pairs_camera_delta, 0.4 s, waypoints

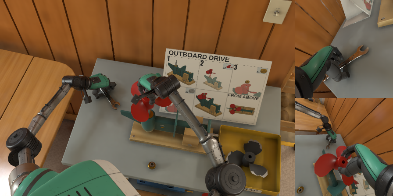R 1 -5 1325, 0 52 85, -46 -76 47, 38, tips 15 20 124, 24 74 125, 6 72 125, -10 43 56, -22 41 51. L -188 -21 1668, 13 45 88, -85 51 -13, 15, tips 18 -26 106, 17 -68 108, 7 -43 74, -10 -40 66, -22 -39 60. Base. Camera 1417, -1 -52 -86

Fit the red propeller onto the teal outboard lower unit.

R: position x=+0 y=+5 z=+8 rotation rx=+0.0 ry=+0.0 rz=+0.0 grip=-15 thumb thumb_x=+1 thumb_y=+20 thumb_z=-4 index index_x=-1 index_y=-11 index_z=-2 middle middle_x=-1 middle_y=-10 middle_z=-3 ring ring_x=+0 ring_y=+0 ring_z=+0 little little_x=+0 little_y=+0 little_z=+0 | L: position x=+0 y=+0 z=+0 rotation rx=+0.0 ry=-0.1 rz=-0.1 thumb thumb_x=+0 thumb_y=+0 thumb_z=+0 index index_x=+1 index_y=+0 index_z=+0 middle middle_x=+0 middle_y=+0 middle_z=+0 ring ring_x=+0 ring_y=+0 ring_z=+0 little little_x=+0 little_y=-1 little_z=-1 | base forward=+0 left=+0 turn_left=+0.0
